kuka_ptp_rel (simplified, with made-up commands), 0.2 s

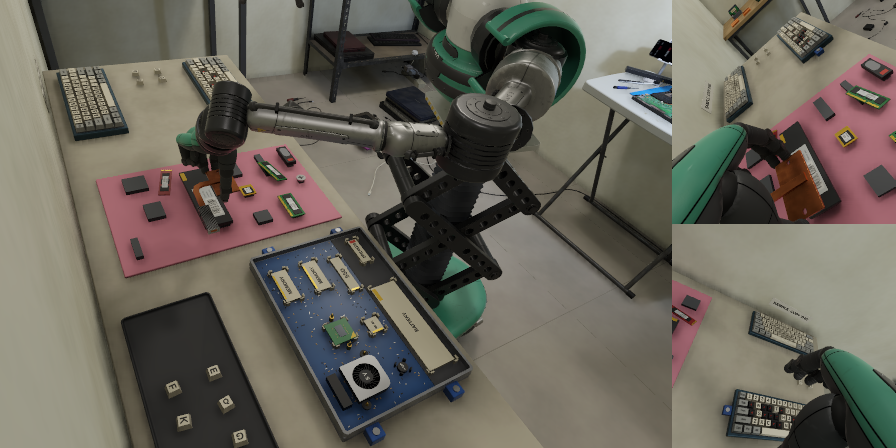R joints 108 41 -70 113 -109 99 -113, 490 -87 290, 0 0 -100, 100 0 0, 96, tips 15 -12 123, 21 106 124, 4 106 125, -13 107 122, -28 104 102. L joints 97 55 -88 67 123 -71 -64, 599 294 114, 1 -3 -100, -34 94 -3, 62, tips 15 -8 124, 24 -85 125, 6 -85 125, -10 -43 56, -22 -42 51. Torso joints 216. Base. Camera 568 937 620, -21 -71 -67, -98 16 14

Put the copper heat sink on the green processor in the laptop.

R: PTP_REL {A1 -0.04, A2 0.10, A3 0.01, A4 0.00, A5 0.00, A6 -0.07, A7 -0.07}
L: PTP_REL {A1 -1.19, A2 7.13, A3 1.48, A4 4.21, A5 0.09, A6 -1.39, A7 -2.07}
L: GRIP(46.7)
